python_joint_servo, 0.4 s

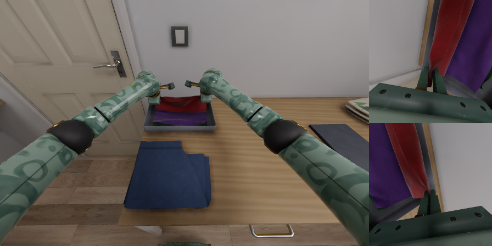R joints 78 8 -57 56 51 -79 -27, 760 -98 127, 66 1 -75, 75 2 66, 3. L joints 79 14 -61 58 56 -77 -27, 758 140 114, 64 1 -77, -77 1 -64, 12. Torso joints 261. Base. Head 0 46. Camera 180 0 517, 70 0 -72, 0 -100 0
right.servo_j([1.363, 0.135, -0.990, 0.972, 0.885, -1.375, -0.478])
right.gripper.move(0.003)
left.servo_j([1.373, 0.243, -1.069, 1.017, 0.974, -1.350, -0.479])
left.gripper.move(0.012)
torso.move(0.261)
base.move(0.000, 0.000, 0.000)
head.move(-0.001, 0.800)

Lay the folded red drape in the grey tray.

right.servo_j([1.331, 0.137, -0.982, 0.983, 0.941, -1.437, -0.470])
right.gripper.move(0.000)
left.servo_j([1.345, 0.250, -1.061, 1.038, 1.035, -1.419, -0.467])
left.gripper.move(0.006)
